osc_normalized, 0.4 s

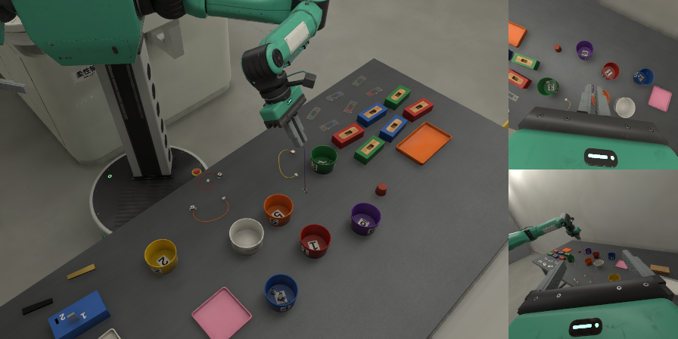R 548 -54 414, 23 97 -7, 97 -23 1, 110. L 546 577 270, 31 41 -86, 80 -60 0, 9. Camera 1259 443 1010, -65 2 -76, 5 100 -1

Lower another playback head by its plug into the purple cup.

[0.002, 0.002, -0.001, 0.000, 0.000, 0.000, -1.00, 0.202, 0.548, -0.026, 0.021, -0.017, -0.095, 1.00]
